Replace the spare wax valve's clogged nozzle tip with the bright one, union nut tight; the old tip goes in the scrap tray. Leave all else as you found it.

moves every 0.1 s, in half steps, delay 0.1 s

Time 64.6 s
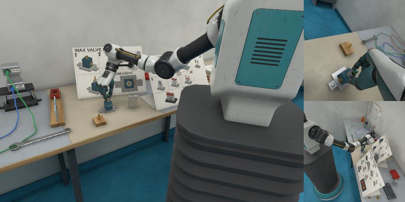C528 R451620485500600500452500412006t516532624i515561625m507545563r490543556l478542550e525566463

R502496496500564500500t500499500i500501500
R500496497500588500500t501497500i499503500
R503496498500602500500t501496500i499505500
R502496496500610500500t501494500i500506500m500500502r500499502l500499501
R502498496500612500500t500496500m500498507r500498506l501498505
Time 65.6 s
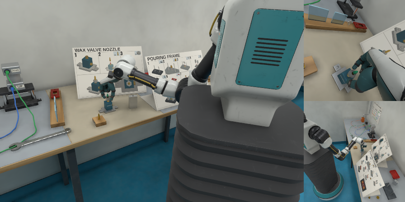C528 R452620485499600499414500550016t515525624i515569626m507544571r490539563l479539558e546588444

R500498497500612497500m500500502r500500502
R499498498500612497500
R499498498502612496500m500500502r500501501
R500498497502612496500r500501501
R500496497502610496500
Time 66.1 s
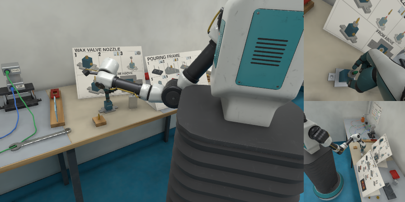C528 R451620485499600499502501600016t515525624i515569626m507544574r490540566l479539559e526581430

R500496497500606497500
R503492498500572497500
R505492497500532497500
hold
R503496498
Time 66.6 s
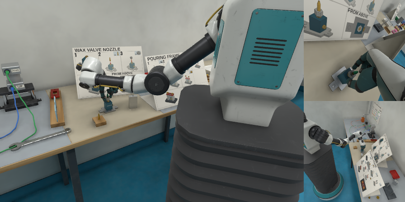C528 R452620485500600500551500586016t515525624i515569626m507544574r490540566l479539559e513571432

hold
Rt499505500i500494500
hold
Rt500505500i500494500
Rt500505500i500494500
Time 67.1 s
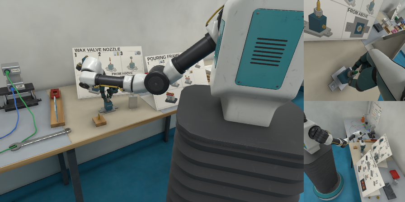C528 R452620485500600500551500586009t515530624i515564626m507544574r490540566l479539559e513571432

Rt500504500i500498500
Rt500501499i500497499
Rt500506498i501492497m500500499r500500499
Rt501511497i502487496m500500497r500500497l501501498
Rt502514496i503484495
Rt501514496m500500497r500500497l501501497
R500496497500480500500m500500497r500500497
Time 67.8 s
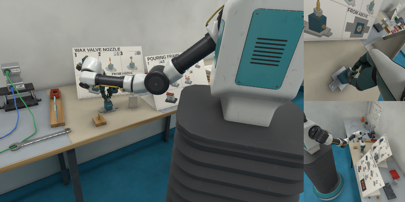C528 R452620485500600500551500586006t515532624i516561626m507544571r490540564l479540557e513571432

R500496497500438500500m500500497r500500497l500500498
R500496497501402502500m500500497r500500497l500500498
R502496496500388503500
R502496496501384502500t503514496m500500497r500501497l500500498
R500496497500384500500
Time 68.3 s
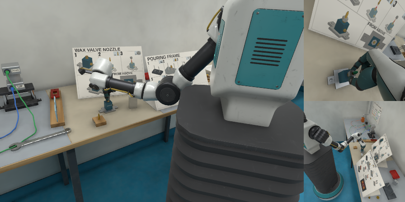C528 R452620485500600499487501599005t515532624i516561626m507544567r490540560l479540554e531584430

R500496497500384500500t502513496m500500497r500501498l500501498
R500496497500386500500
R500496497500386503500m500501498r499501498l500501498
R500496497498384501500
R500496497498384501500
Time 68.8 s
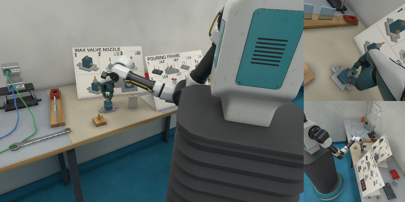C528 R452620485500600500410500543006t515532624i516561626m507545564r490542556l478541551e546587446

R500496497498388501500
R502496496498390501500
R503496498497390500500
R502496499497392500500
R502496499500398500500
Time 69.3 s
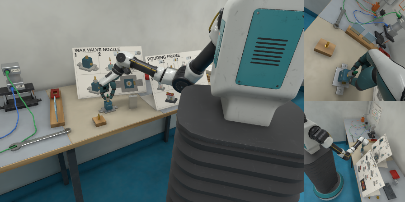C528 R452620485500600500414500450006t515532624i516561626m507545563r490542556l478541551e538576462

R502496499500404500500
R502496496500434500500
R502496496500468500500
R503496498500492500500
hold
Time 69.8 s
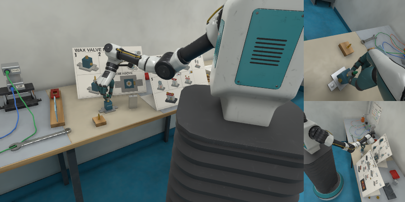C528 R451620485500600500455500411006t516532624i516560626m507545563r490542556l478541551e524566463

hold
R502498499500514500500t502509497i501491497r500501500
R502498499500534500500t500502499i500498499r500501500
R503498498502562499500t500499500i500502500r500499500
R503498498502586499500t500497500i500504500r500499500
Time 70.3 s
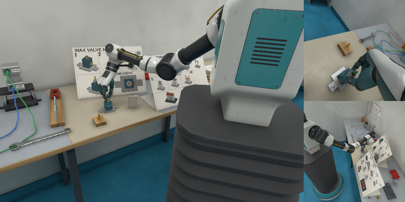C528 R451620485500600500442500419007t515531624i516561626m507545563r490543556l478541551e531571463

R503496498501602502500t501494500i500507500m500500501r500499501l500500501
R502496496501608502500t500494500i499506500m500498504r500499504l500499503
R501496494501612502500t500497500m500500506
R498496494501614502500i499501500m499500506r500499506l501498505
R498496497501612502500i500499500m499500506l501499504
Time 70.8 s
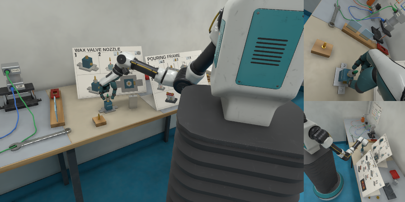C528 R452620485501600500400501495017t515525624i515569626m507544568r490540560l478540554e547585453

R499498498500612500500i500499500m500500502r500499503
R500498497502612499500m500500502r500500502l500500503
R500498497502614499500m500500502r500500502l500500502
R500496497502614499500m500499503l500500502
R499496498502614499500r500500502
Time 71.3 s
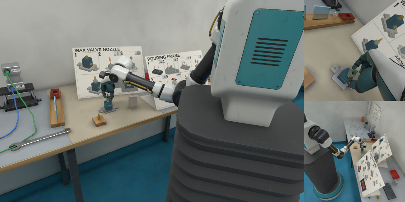C528 R452620485499600499440501580016t515525624i515568626m506544573r490540565l478539559e538587433

R498496497502612496500
R499498496502612496500
R500496497500610497500
R500496497502608499500
R502492499502580499500
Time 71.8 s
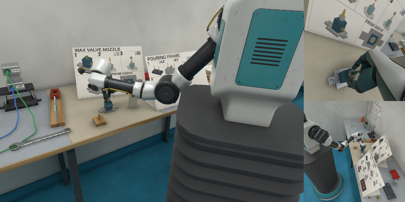C528 R451621485499600499532501595016t515525624i515568626m506543574r490540566l478539560e516574431

R503492498500538497500
R505494497499510498500
hold
hold
Rt500504500i500494500
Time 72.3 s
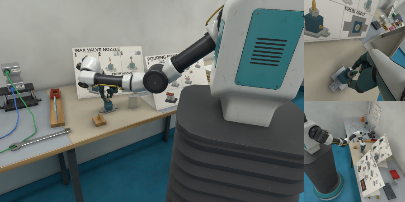C528 R452620485500600500555500583016t515525624i515568626m506543574r490540566l478539560e512569432

hold
Rt500504500i500494499
Rt500504500i501494499
Ri500499500
Rt500503500
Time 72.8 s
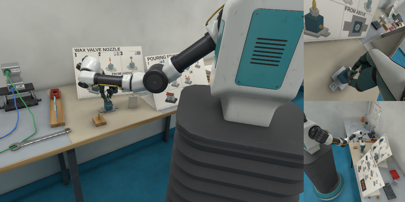C528 R452620485500600500555500583007t515530624i516562626m506543574r490540566l478539560e512569432

Rt500501500i500497499
Rt500505498i501491497m500500499r500501498l501500499
Rt501510497i502486496m500500497r500500497l501500497
Rt501513496i503485495r500500497
R500496497500488500500i502486495m500500497r500500497l501500497
R500496497500448500500m500500497r500500497l500500498
R500496497501410502500m500500497r500500497l500500498
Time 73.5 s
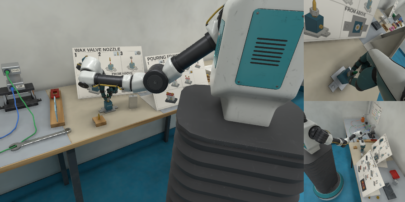C528 R452620485500600500550500586005t515532624i516561625m507543571r490540562l479539556e515573431

R500496497501388502500m500500497r500500497l500500498
R500496497501384502500
R500496497500384500500m500500497r500501497l500501498
R500496497500384500500
R500496497500382500500m500500497l500501498
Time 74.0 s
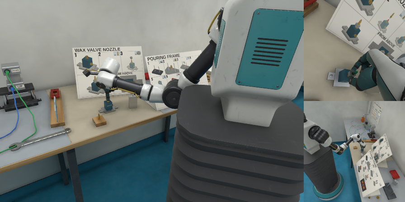C528 R452620485501600499458501591005t515532624i515561625m507544567r490540558l479540553e537587433

R502496496501382502500
R502496496501382502500m500501498r500501499l500501499
R500496497498384501500
R500496497497384500500
R502496499497386500500m500501499r499501499
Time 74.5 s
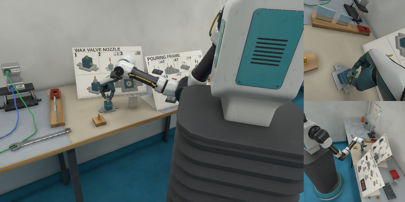C528 R452620485500600500401500512006t515532624i515561625m507545564r490541557l478541551e546585453

R502496499498386501500
R502496499498388501500
R503496498500396500500
R502496499499402498500
R502496496499422498500
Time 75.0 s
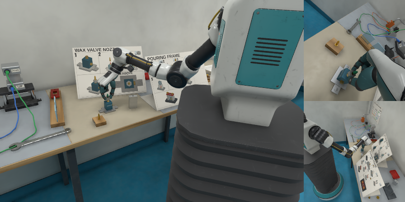C528 R451620485499600501432500426006t516532624i516561625m507545563r490542556l478541551e531571463

R502496496499456498500
hold
hold
Rt498513496i502487496r500501500
R503496498
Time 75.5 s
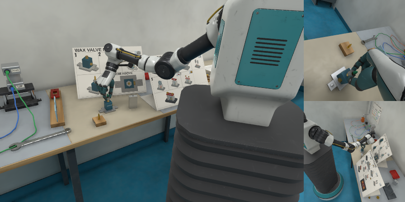C528 R451620485500600500455500411006t516532624i516561625m507545563r490542556l478541551e524566463

hold
R503496498500506500500t500507498i501492498
R502494499500520500500t501501500i500499500
R502494499500542500500t501498500i500502500r500499500
R503494498500574500500t501496500i500504500
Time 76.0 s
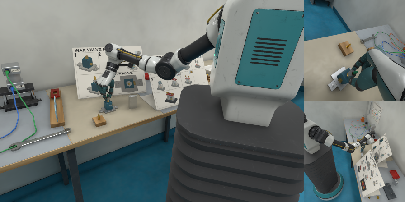C528 R451620485500600500447500415008t515531624i515562626m507545563r490543556l478541551e529569464

R505496497500596500500t501496500
R504496495500606500500t500497500
R500496497500610500500
R499498496501610502500i500500499
R499498496501610502500m500500501r500500501l500500501
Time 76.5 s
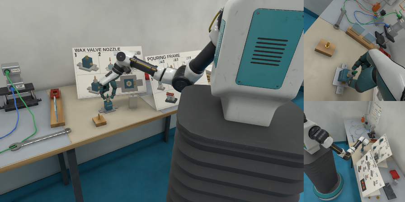C528 R452619485501600499401501484014t516527624i515566625m507545563r490542556l478541551e546583455

R499498496500612500500i500502500m500499505r500500503
R499498498502612499500t499499500m500498507r500499503l501498505
R500500497502612499500m500498508r500499507l500499503
R500498497502610499500m499500505l501497504
R500498497502610499500m499500504l501498503
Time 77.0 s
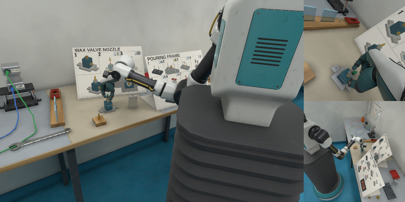C528 R452620485499600499430500572014t515526624i515567625m507543571r490541562l478540555e540588435

R500498497502610496500r500500502l501499503
R499498496500612497500m500500502r500500502
R498496497500612497500
R500496497500610497500l500501501
R502494496500594497500
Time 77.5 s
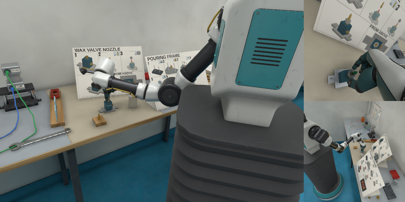C528 R451620485499600499509501600014t515526624i516568625m506543574r490541566l479538559e524580430

R503494498500556497500
hold
hold
hold
Rt500502500i500497500
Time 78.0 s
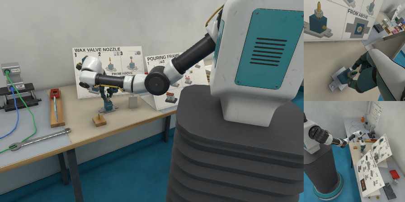C528 R452620485500600500550500587014t515526624i516568625m506543574r490541566l479539559e514571432

Rt500504500i500496500
hold
Rt500503500i500496500
Rt500503500i500496500
Rt500503500i500496500
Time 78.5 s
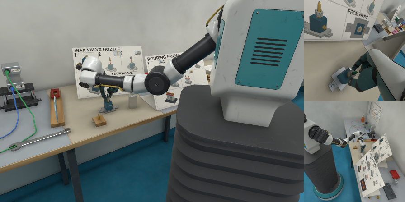C528 R452620485500600500550500587008t515530624i516563625m506543574r490541566l479539559e514571432

Rt500503500i499500500
Rt500503499i500495498
Rt500508498i501490497m500500497r500500497l500500498
Rt501513496i503485495
R502496496500498500500m500500497r500500497l501500497
R500496497500466500500t501513496m500500497r500500497
R500496497500422500500m500500497r500500497l501501498
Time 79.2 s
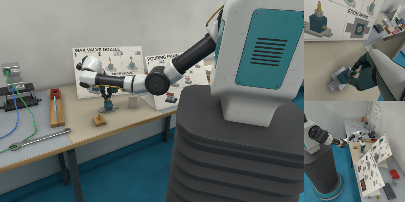C528 R452620485500600500543500590005t515532624i516561625m506544570r490540562l479539556e515573431

R500496497501394502500m500500497r500500497l500501498
R502496496501386502500m500500497r500500497l500500498
R500496497501384502500m500500497l500500498
R500496497500384500500m500500497r500501497l500501498
R500496497500384500500
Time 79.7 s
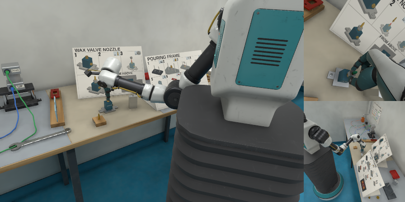C528 R452620485501600500450500587005t515532624i516561625m506544566r490541558l479540553e536587433

R500496497498384501500m500501497l500501498
R502496496498384501500
R502496496498384501500r499501499l500501499
R500496497498386501500
R502496499498388501500
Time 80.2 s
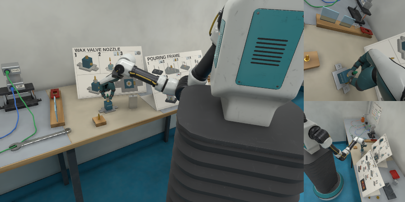C528 R452620485501600501400501506006t515532624i517561625m506545563r490542556l478542551e547585452

R502496499497390500500
R502496499497390500500
R502496499497392500500
R502496499497402500500t503513496r500501499
R500496497497416500500
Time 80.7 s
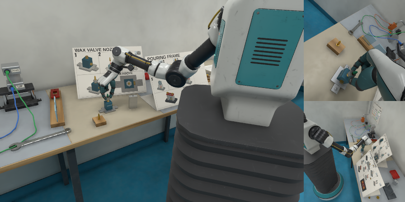C528 R452620485500600501435501424005t515532624i517561625m506545563r490542556l478542551e532572463

R502494496497448500500
R502494496499478498500
hold
hold
hold
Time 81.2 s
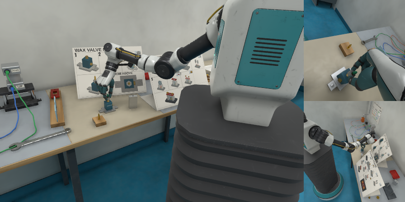C528 R452619485500600500455500411006t516532624i517561625m506545563r490543556l478542551e524566463

R502490499
R503482498
R503468498
R502458496
R502452496
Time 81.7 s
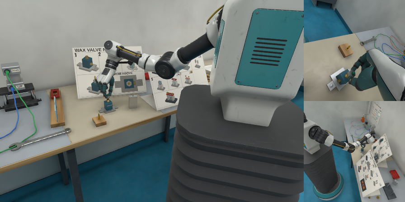C528 R452616485500600500455500411006t516532624i517561625m506545563r490543556l478542551e525566464

R505454494500502500500
R517470483500508500500
R531488468500514500500
R547524452500520500500
R556556443500522500500
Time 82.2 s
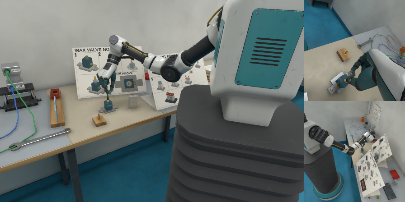C528 R457610479500600501447501415006t516532624i517561625m506545563r490543556l478542551e536573465

R559578438498524501500
R556578441498526501500
R551572447500522500500
R540564457500518500500
R524548475500510500500
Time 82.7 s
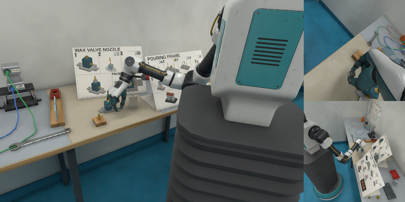C528 R470629466500600500432500427006t516532624i517561625m506545563r490543556l478542551e557586457

R511536487
R500520497
R500514497
hold
hold
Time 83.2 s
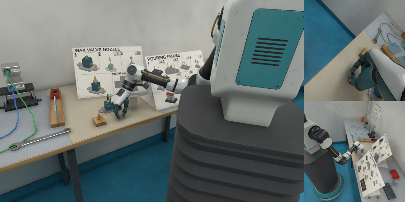C528 R471635465500600500431500428006t516532624i517561625m506545563r490543556l478542551e559587454

hold
Rt501510497i501490497
Rt500503499i500497499
Rt500499500i500501500
Rt500497500i500503500
Rt500496500i500504500
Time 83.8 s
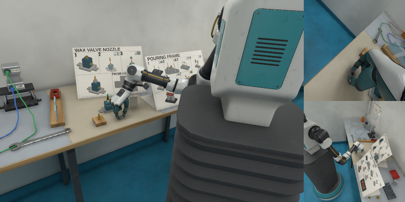C528 R471635465500600500431500428009t516530624i516563625m506545563r490543556l478542551e559587454

hold
Ri500503500m500499503r500499502l500499502
Ri499502500m500499506r500499504l500499503
R500496500t499499500r501497505l501498505
R500486500i499501500m500500506r500499506l500499503
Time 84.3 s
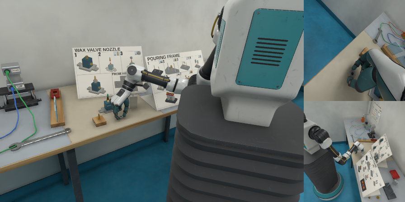C528 R471635465500600500431500428013t516527624i516567625m506544568r490541560l478541554e559587454

R500474500m500500505r500500504l501498504
R494458502504502502500m500500505r500500504
R489448508507506507500m500500502r500500502l501499503
R476446522516510513500m500500502r500500502
R466452532523514518500r500500501
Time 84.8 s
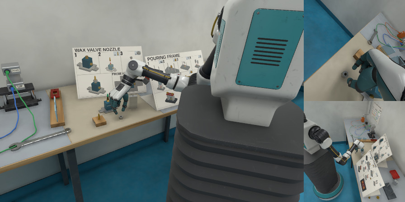C528 R468626468496600505428501431014t515526624i515568625m507543573r490541565l479539559e559586456

R458454537528516522500
R456456538529516524500
R455456540529516524500
R455458537528516522500
R460464533525514521500
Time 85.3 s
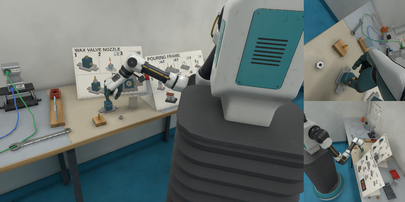C528 R457615479480593530419501442014t515526624i515568625m507543574r490540566l479539559e556587453

R466476529523512518500
R478500518515508511500
R490520507509504506500
R498526501
R502520499
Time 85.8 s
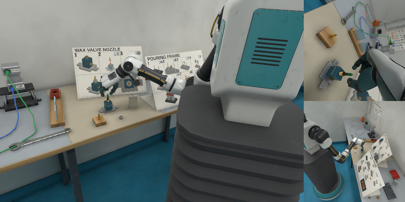C528 R451616484474587542415500447014t515526624i515568625m507543574r490540566l479539559e555588449

hold
R500502497
R500498497
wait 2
Rt500504500i500495500
hold
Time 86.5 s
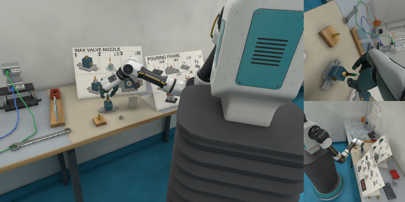C528 R451617484474587542415500447014t515527624i515568625m507543574r490540566l479539559e555589449

Ri500495500
Rt500503500i500495500
Rt500503500i501495500
Ri501495500
Rt500503500i501495500
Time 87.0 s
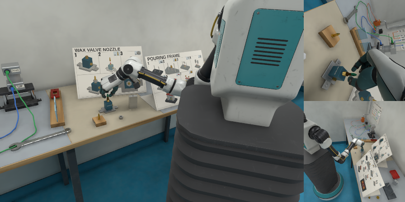C528 R452617484474587542415500447004t515532624i516559626m507543574r490540566l479539559e555589449

Rt500503500i500495500
Rt500503500i500495500
Rt500504500i501495499
Rt500502499
Rt500507498i501493497m500500498r500500498l500501499
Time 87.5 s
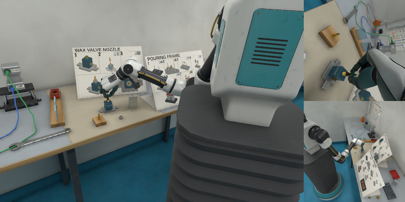C528 R452617484474587542415500447000t515534625i517554626m507543574r490540566l479539559e555589449

Rt501511496i501489495m500500497r500500497l501500497
Ri501490496m500500497
R500492497t502512496m500500497r500500497l501500497
R500482497m500500497r500500497
R501466504t501510497i502489496m500500497l500500498
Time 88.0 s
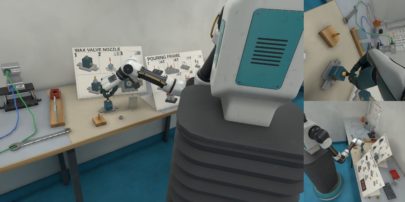C528 R451617484474587542415500447000t515536624i516554625m507543570r490540562l479539556e555588449

R502450513500500503500m500500497r500500497l500500498
R505436531501498504500
R507426554502496506500m500500497r500501497l500501498
R508418570503494508500
R510414573503494508500t502511497m500500497
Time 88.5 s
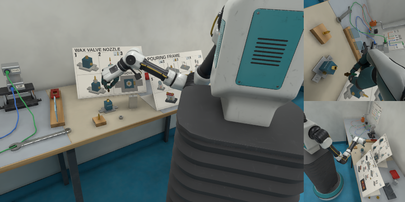C528 R452605490471586542416499446000t515535624i517553625m507544567r490540559l479539553e556585458

R514414568502494506500m500501498r499501499l500501499
R515408566500494507500
R516406560499492506500
R516404557501494504500m500501499r500501499l500501499
R518406556501496504500
